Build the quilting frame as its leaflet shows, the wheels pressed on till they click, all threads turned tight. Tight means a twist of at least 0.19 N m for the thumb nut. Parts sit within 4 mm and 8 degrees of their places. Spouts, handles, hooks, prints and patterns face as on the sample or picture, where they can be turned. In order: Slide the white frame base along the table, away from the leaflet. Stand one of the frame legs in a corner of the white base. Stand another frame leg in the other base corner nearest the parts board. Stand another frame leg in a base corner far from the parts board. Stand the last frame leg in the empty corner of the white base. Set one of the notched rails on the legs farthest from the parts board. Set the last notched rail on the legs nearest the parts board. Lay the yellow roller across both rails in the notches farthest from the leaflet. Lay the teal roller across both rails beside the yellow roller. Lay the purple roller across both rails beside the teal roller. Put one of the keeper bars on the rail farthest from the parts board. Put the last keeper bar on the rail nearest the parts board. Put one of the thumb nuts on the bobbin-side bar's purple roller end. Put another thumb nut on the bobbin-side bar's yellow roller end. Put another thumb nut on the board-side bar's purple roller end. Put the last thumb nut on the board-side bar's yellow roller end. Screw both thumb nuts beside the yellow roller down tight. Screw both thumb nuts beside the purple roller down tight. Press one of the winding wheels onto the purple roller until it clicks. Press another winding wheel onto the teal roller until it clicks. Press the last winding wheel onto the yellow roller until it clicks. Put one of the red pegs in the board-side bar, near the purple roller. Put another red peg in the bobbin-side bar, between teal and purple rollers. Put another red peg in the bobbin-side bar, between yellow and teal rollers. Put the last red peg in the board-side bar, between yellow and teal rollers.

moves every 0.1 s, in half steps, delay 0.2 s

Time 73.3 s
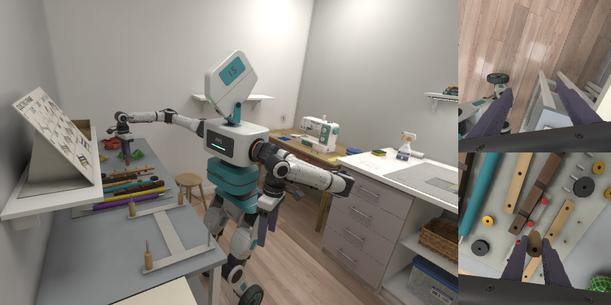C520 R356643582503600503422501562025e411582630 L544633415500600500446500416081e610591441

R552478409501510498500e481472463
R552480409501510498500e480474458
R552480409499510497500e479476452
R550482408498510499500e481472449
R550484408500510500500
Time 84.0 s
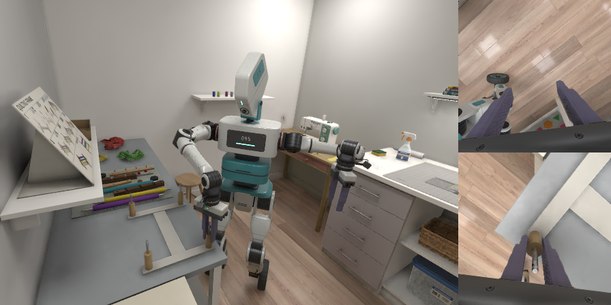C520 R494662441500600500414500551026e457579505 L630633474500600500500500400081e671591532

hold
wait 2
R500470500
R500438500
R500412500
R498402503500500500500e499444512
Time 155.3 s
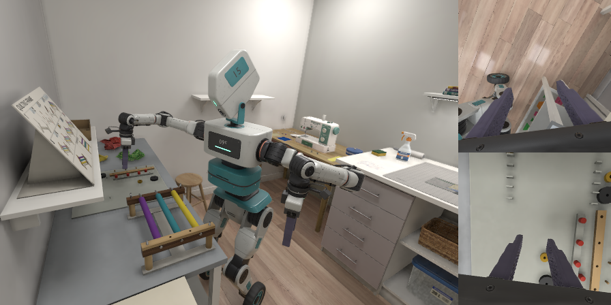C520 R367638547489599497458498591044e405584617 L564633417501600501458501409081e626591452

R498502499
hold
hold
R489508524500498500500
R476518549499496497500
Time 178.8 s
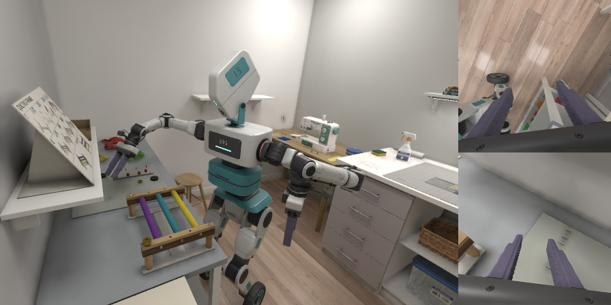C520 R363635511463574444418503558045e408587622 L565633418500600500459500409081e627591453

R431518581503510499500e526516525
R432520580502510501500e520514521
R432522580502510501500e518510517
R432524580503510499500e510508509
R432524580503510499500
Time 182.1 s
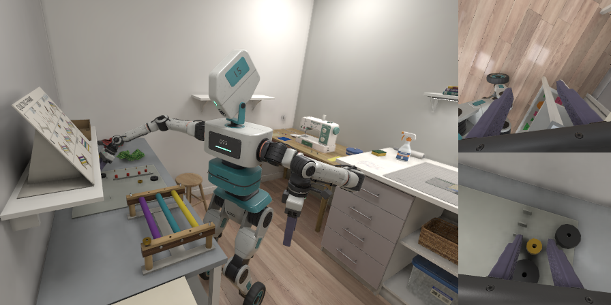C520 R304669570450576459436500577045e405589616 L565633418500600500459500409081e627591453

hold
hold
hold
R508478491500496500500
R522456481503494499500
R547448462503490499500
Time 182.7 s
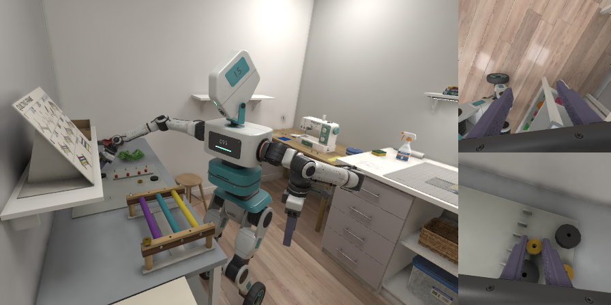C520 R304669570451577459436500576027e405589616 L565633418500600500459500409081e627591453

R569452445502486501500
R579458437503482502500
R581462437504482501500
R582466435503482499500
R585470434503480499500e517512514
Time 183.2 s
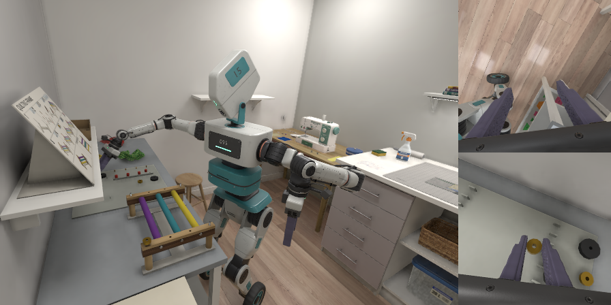C520 R320656557455577455427497568027e412590626 L565633418500600500459500409081e626591453

R585472434503480499500
R585472434501480498500
R588474434501480498500
R587474436501482498500
R589474437503482499500
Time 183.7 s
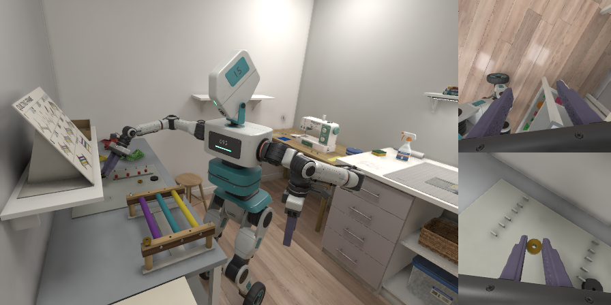C520 R343648539463578450416495554027e416591630 L565633418500600500459500409081e626591453

R589476437503480499500
R589478437501480498500
R590478435499480497500
R589478437501482498500
R590480438501482498500
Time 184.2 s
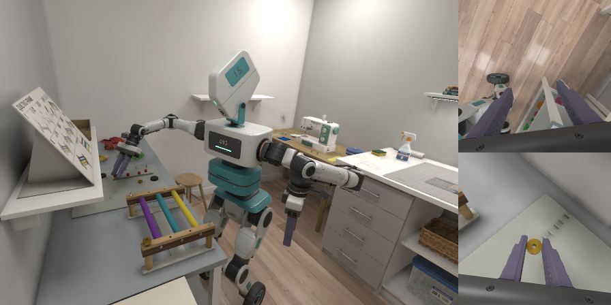C520 R367641521472579446408494539027e414590628 L565634418500600500459500409081e627591453

R592482439501482498500
R592482439501482498500
R592482439499482497500
R591484441499482497500e469476445 Le501500498
R591484441499482497500e469470438
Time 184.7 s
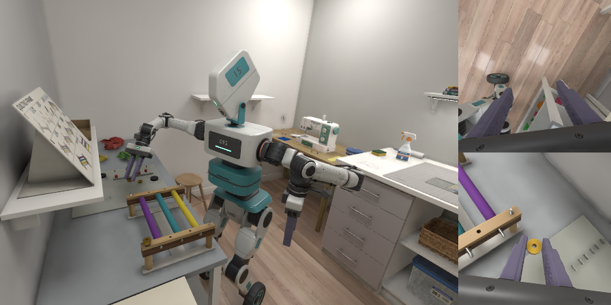C520 R392635504483580443403495522027e406586619 L565633418500600500459500409081e627591453

R592484442499482497500e471470432
R595488441499484497500e472472423
R594488443498484499500e478470415
R596490444498484499500e482470413
R596492444497484498500e489470408
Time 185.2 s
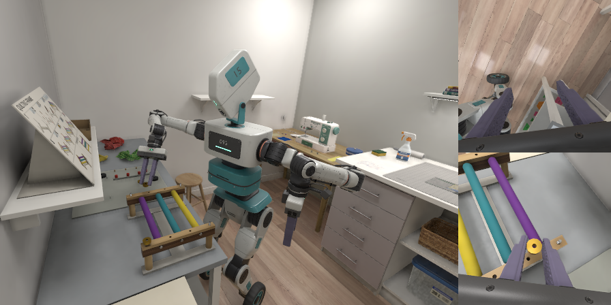C520 R418631488493581441400497507027e398579601 L565633418500600500459500409081e626591453

R596494444497486498500
R596494447498486496500
R596494447498486496500
R596496447497486498500e517478400
R598500448497486498500
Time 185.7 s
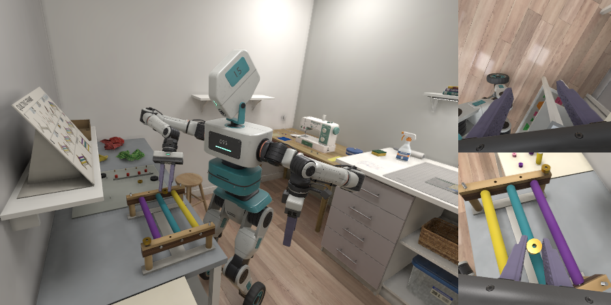C520 R445630472503580440400498493027e395571574 L565634418500600500459500409081e626591453

R598502451497486498500
R597506452497488498500
R597510452497488498500e541500407
R595512456494490498500e545500415
R586516462494490498500e546508425
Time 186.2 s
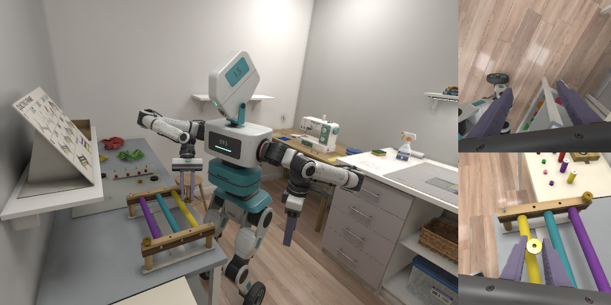C520 R472631458512579439402500481027e402568546 L565633418500600500459500409081e626591453

R566518470497492498500
R544516474498494499500
R522510486
hold
hold
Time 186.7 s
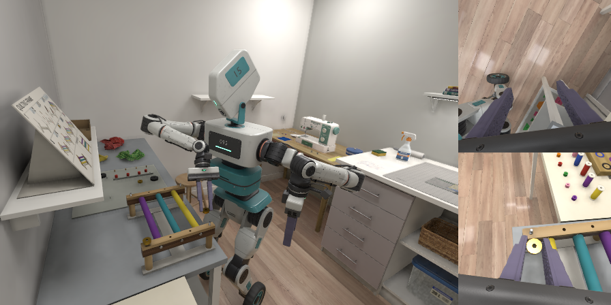C520 R490635449517577438404500474027e413570527 L565634418500600500459500409081e627591453

hold
R500500500
R505502489
R514504468
R520506460
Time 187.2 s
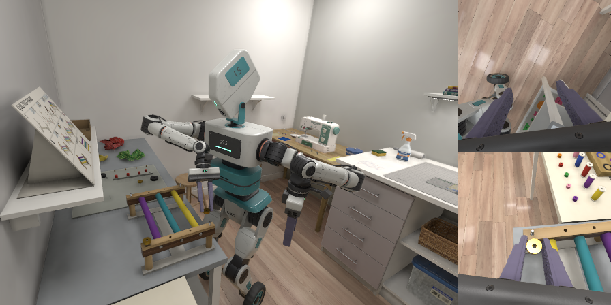C520 R490635449517577438404500474027e414570526 L565633418500600500459500409081e627591453

R519504462498500499500
R512506472
R505510486
R501514498
R500514500
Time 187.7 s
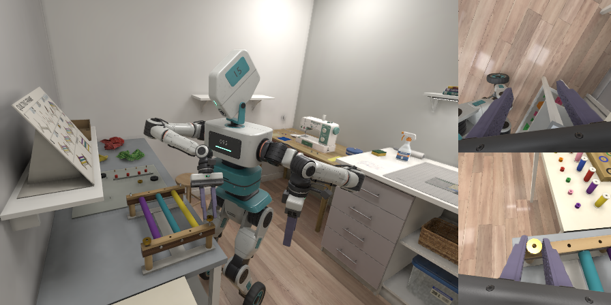C520 R494637440517576438404500474027e419572520 L565633418500600500459500409081e627591453

R500510500e504498498
hold
hold
hold
R500508500
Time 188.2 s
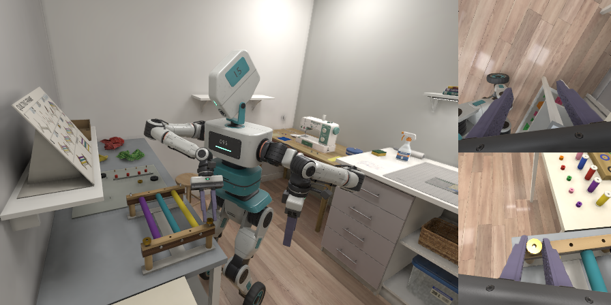C520 R494639440517576438404500474027e419573520 L565634418500600500459500409081e626591453

R500514500
hold
R499504502
hold
hold
R500500500
hold
hold
hold
R500500500500500500518
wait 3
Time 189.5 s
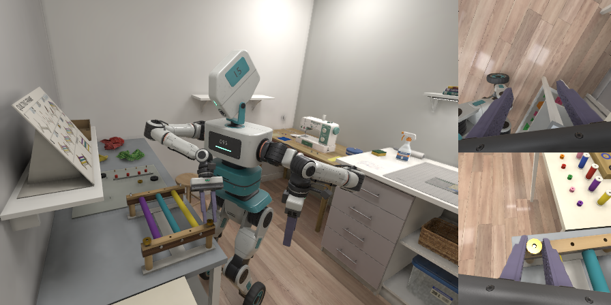C520 R494641440517576438404500474027e419574519 L565634418500600500459500409081e626591453

hold
hold
R492474502500502500500
R479450505498504499500
R452444518498508496500
R425448529499512494500e448474566
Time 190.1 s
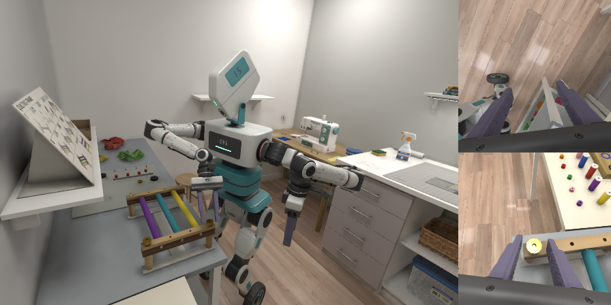C520 R494639440517576437403500474045e419573520 L565634418500600500459500409081e626591453

R409456538497512493500e442480582
R408462544496512495500
R409468549499514494500
R409472552499516494500
R410476555501516496500e461500604
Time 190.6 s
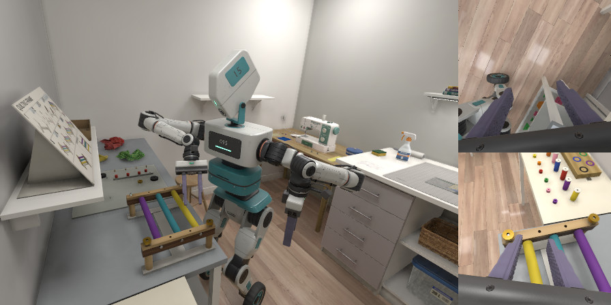C520 R474625448514574434401504484045e405568539 L565633418500600500459500409081e627591453

R410478558501514496500e471502608
R411480561501516496500e477506612
R410482562502516494500
R411484563502516494500
R413486564501518496500
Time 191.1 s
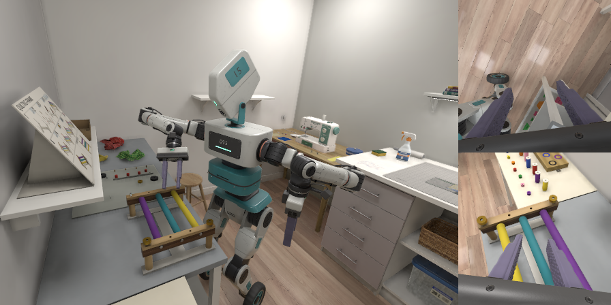C520 R449618464508572431400509498045e396569568 L565634418500600500459500409081e627591453

R415488566502518497500
R414488567503516495500
R413490569503518495500
R414492570503518495500
R416494571503518495500
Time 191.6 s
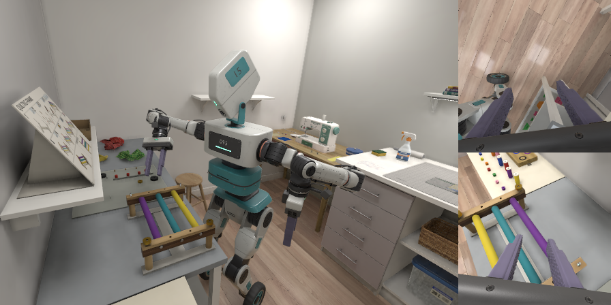C520 R425614482501573431402515514045e397577598 L565634418500600500459500409081e627591453

R416496571505520496500
R416496571505520496500
R418498572506520494500
R416500574505520496500
R416502574505520496500
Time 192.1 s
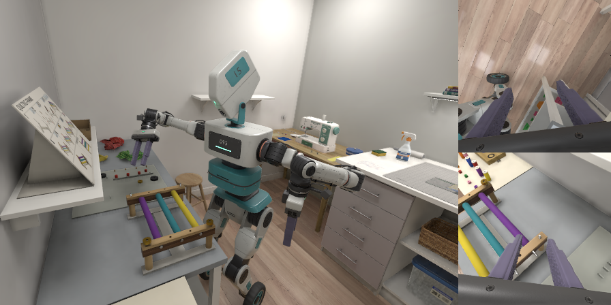C520 R402612502493575434407519532045e406584619 L565633418500600500459500409081e627591453

R418502575505520496500
R418504575507520497500e520520523 Le499500502
R420508576507520497500
R420510576507520497500
R419512578509520497500
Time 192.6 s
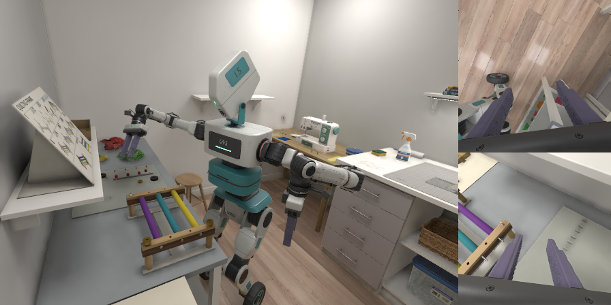C520 R379613523484578440415521549045e414589629 L565633418500600500459500409081e627591453

R419512578508520498500
R419516578508520498500
R420520576508522498500e503506502
R421522574507522500500e499506497
R422526576507520500500
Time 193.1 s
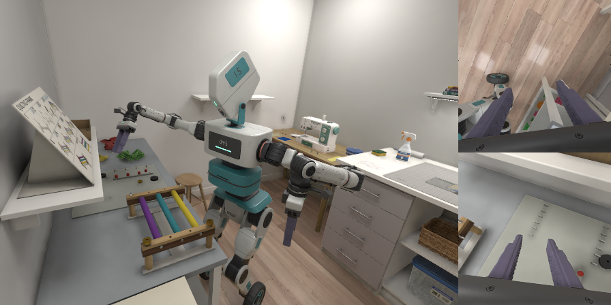C520 R357616545476582449427520565045e417591632 L565633418500600500459500409081e626591453

R422530576509520501500
R421536574510520499500
R423538571509520501500
R424544569509520501500
R426552566509520501500
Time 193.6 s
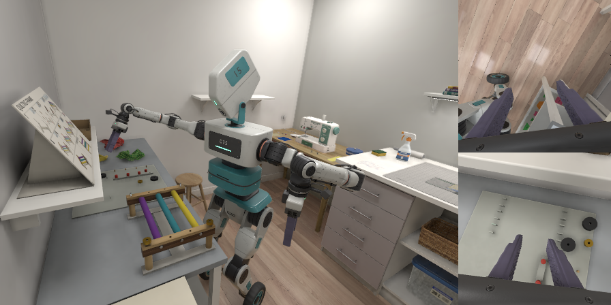C520 R335624566469586460441515579045e416590631 L565634418500600500459500409081e627591453

R428560560511520502500
R431570555509520504500
R437578547509520504500
R446582534509518504500
R457582521509516504500
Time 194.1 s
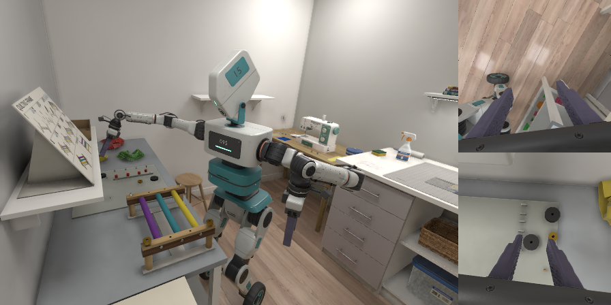C520 R316639584462589474456508590045e412588626 L565634418500600500459500409081e627591453

R469570510507512504500
R480554501505510503500
R491530499
hold
hold
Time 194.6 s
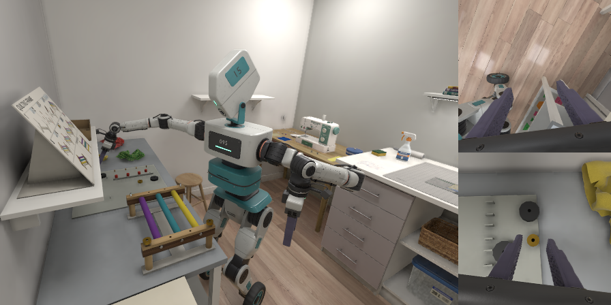C520 R305659590457589486469500595045e406588618 L565633418500600500459500409081e627591453

hold
hold
hold
R495516497
R490532493
R490538493
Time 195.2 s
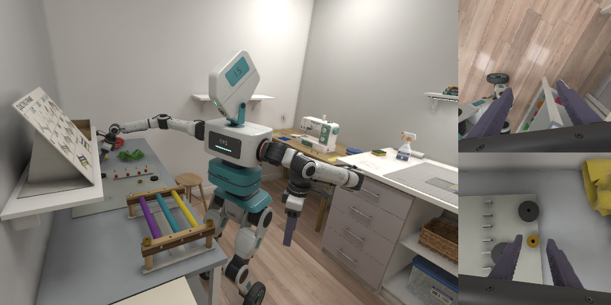C520 R305660589457589486469500595045e406588618 L565633418500600500459500409081e627591453

R492532494
R495524497
R496518499
R497510501
hold
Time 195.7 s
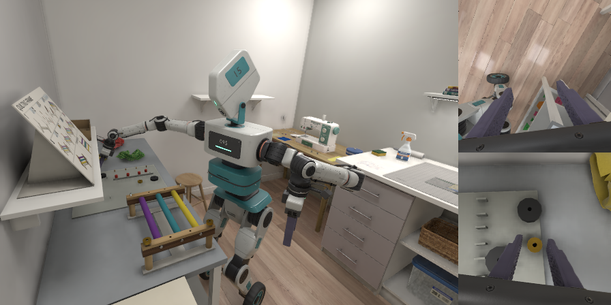C520 R303669588457589486469500595045e403589613 L565633418500600500459500409081e627591453

hold
R500500500500500500472
hold
hold
hold
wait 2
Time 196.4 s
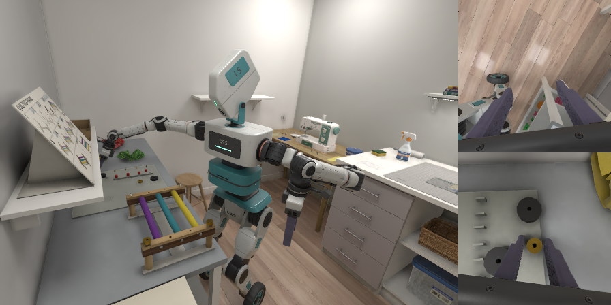C520 R302670588457589486469500595027e402590612 L565633418500600500459500409081e627591453

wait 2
R512476501499498502500
R527454496
R554446481496498502500
R575450461496496502500
R582454447496496502500
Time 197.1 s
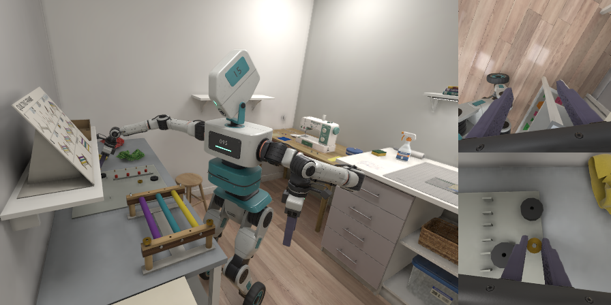C520 R306663587456589485468500595025e405589617 L565633418500600500459500409081e627591453

R578460434496496502500
R574464427496494502500
R570468422497494501500
R568470418497494501500
R565470414
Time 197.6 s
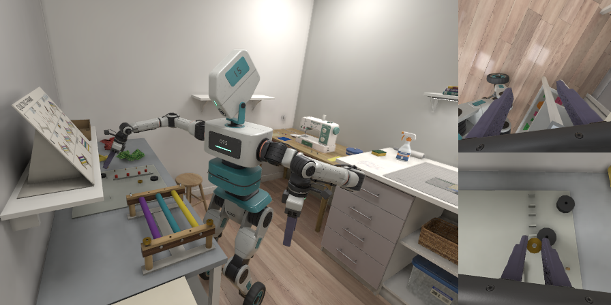C520 R327652571453586481464502593025e416588631 L565633418500600500459500409081e627591453

R562472412497496501500
R558472411499494502500
R558474411500494500500
R557476408500494500500
R555476407500494500500
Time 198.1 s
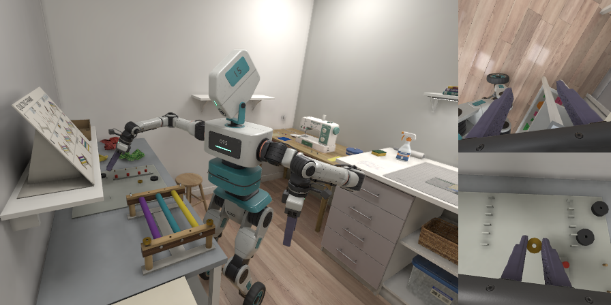C520 R344644547453585478460502592025e414587628 L565633418500600500459500409081e627591453

R554478409498494499500
R554478409500494500500e462488435 Le501500498
R555478407501496498500e461482425
R554478406501496498500
R553482408502494497500
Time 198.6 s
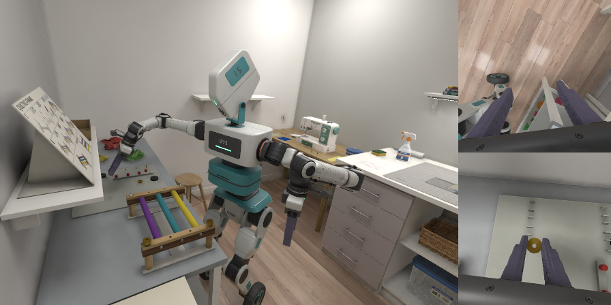C520 R360637521454585475456502590025e403586614 L565633418500600500459500409081e627591453

R554484406
R555486407501496498500
R559488409502494497500
R561492413502494497500e494480402
R564500420502496497500
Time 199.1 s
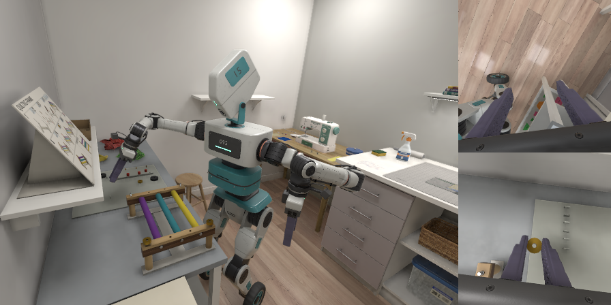C520 R375633496457587476452501588025e395581589 L565633418500600500459500409081e626591453

R565504433502496497500
R557514461
R543520490501498498500
R523514501
hold
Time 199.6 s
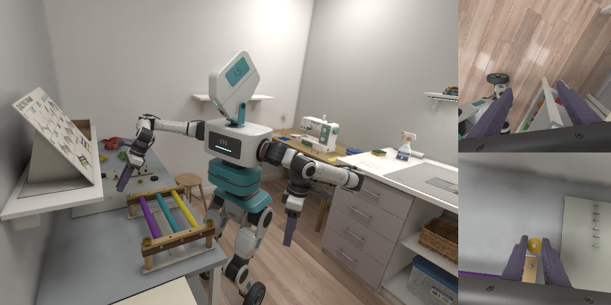C520 R391634479460589477450500586025e394579567 L565634418500600500459500409081e626591453

R500500500501500498500
hold
hold
R514502512
R526506522
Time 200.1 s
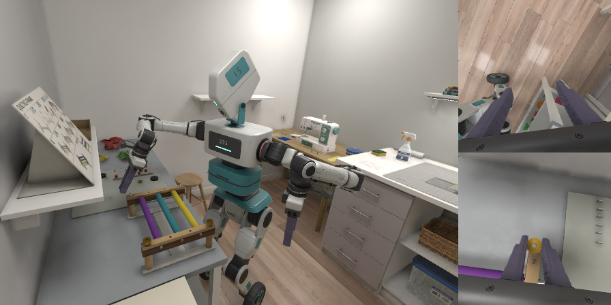C520 R393635479461589477449500586025e394579566 L565633418500600500459500409081e626591453

R528506523
R521506519
R511510512
R504514505
R500514500
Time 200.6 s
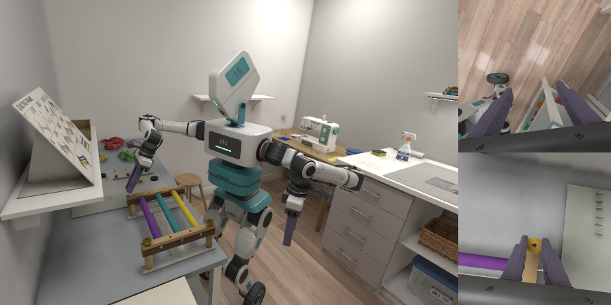C520 R398637484461589477449500586025e394580568 L565634418500600500459500409081e626591453

R501512498
R500508500
hold
R500500500
hold
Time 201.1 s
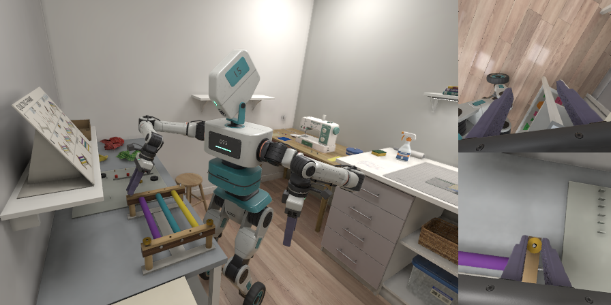C520 R399640484461589477449500586025e394581568 L565634418500600500459500409081e626591453

hold
hold
R500506500
R500512500
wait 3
R500502500500500500520
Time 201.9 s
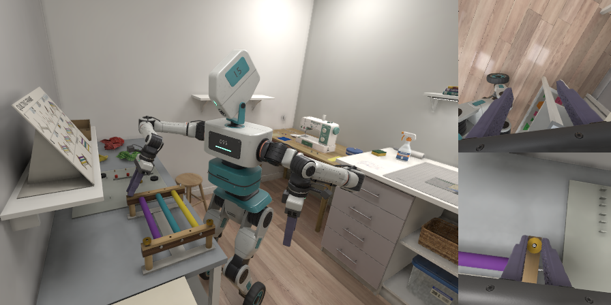C520 R399641484461589477449500586025e394582568 L565633418500600500459500409081e626591453

hold
hold
hold
hold
hold
hold
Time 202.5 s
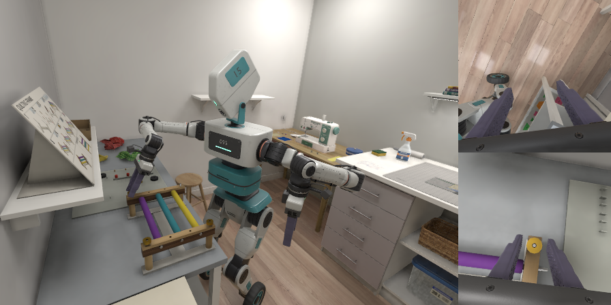C520 R399642484461589477449500586045e394582568 L565633418500600500459500409081e626591453

hold
R497476505501498498500e501484506
R493454514504496498500e500472517
R481454538506490494500
R473472559508484491500
R475488558507484493500
R483498547506488494500
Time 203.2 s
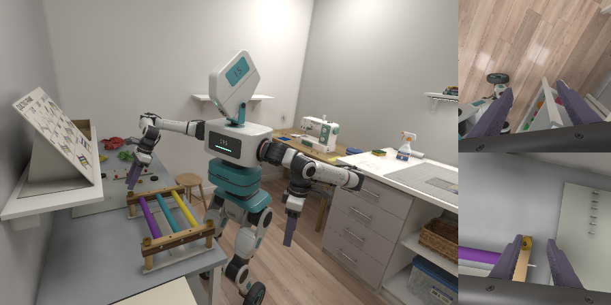C520 R396634490465591478444499583045e394578573 L565634418500600500459500409081e627591453

R490500525
hold
hold
hold
hold
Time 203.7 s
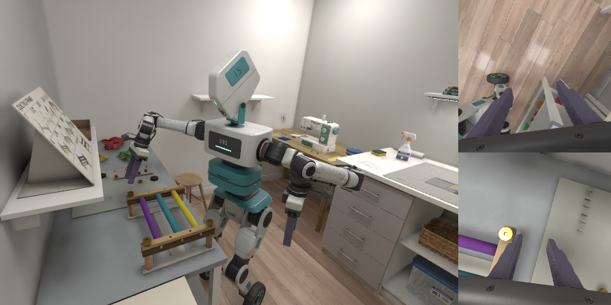C520 R393633498470593479438498579045e394579585 L565633418500600500459500409081e627591453

B500500499
B500500489
B500500472
R498500503 L497500501 B500500459
B500500457
B500500466
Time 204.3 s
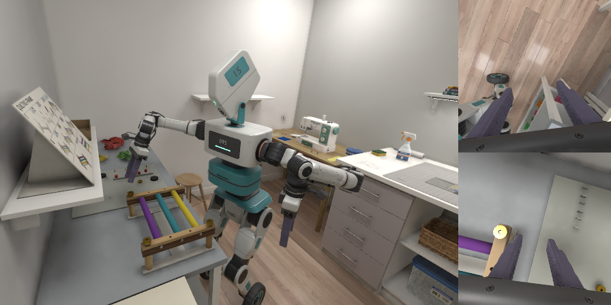C520 R391633503469593480442498581045e396579590 L560634416500600500455500411081e623591449

B500500483
R502500497 L503500499
hold
hold
hold
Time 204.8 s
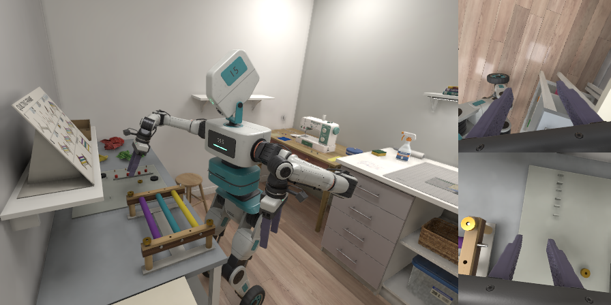C520 R387633517467593483450498587045e401579603 L547634413500600500446500416081e612591440

hold
R495510525502494497500
R490522551506488494500
R486532575510484492500
R482540587512480489500
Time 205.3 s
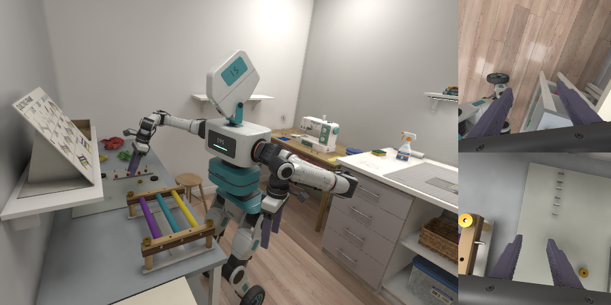C520 R386635520469594483447498585045e401580605 L547634413500600500447500415081e613591440

R482546594514476486500
R482548594514476483500
R483550593514476483500
R485552591516476484500
R487552583514478483500
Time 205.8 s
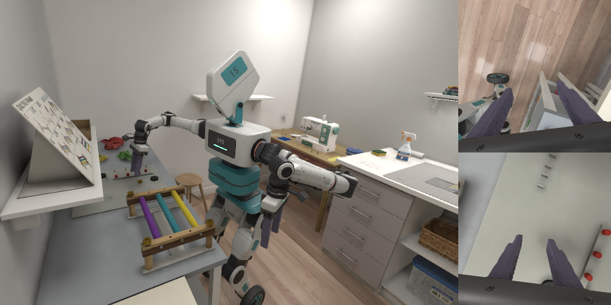C520 R382646545484598490431496572045e409585623 L547633414500600500447500415081e613591440

R491552574513482485500
R496546555509486490500
R500538536507490493500
R500522517503496495500
R499506504
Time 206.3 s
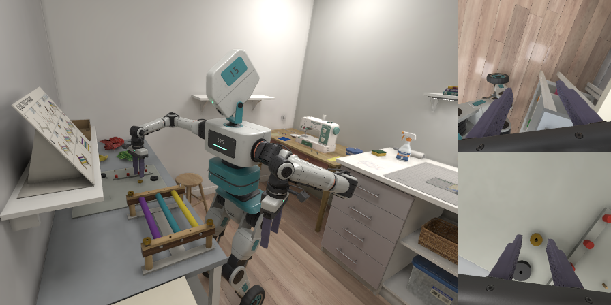C520 R380660564499600499419500558045e415587631 L547633414500600500447500415081e613591440

hold
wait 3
R499500497
hold
hold
hold
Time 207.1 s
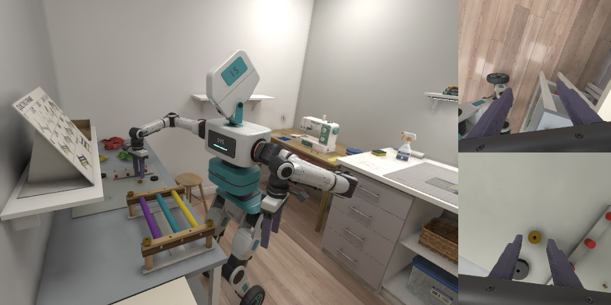C520 R380662565500600500418500558045e415588632 L547633414500600500447500415081e613591440

R502518501
R502534504
R501536503
R500530500502500501500
R500524500
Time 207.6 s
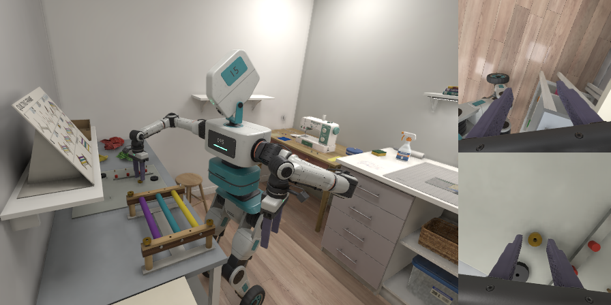C520 R380666566500600500418501558045e415588631 L547633414500600500447500415081e613591440

R500518500
R500512500
R500504500
hold
hold
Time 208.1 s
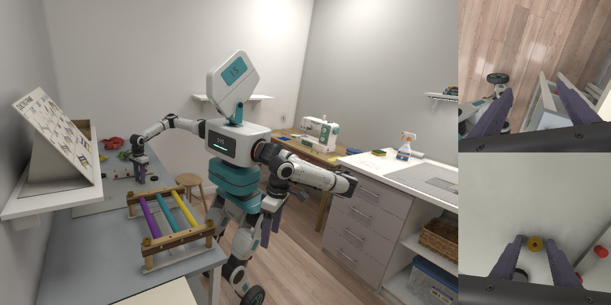C520 R380672566500600500418500558045e414589630 L547633414500600500447500415081e613591440

hold
R500500500500500500472
hold
hold
hold
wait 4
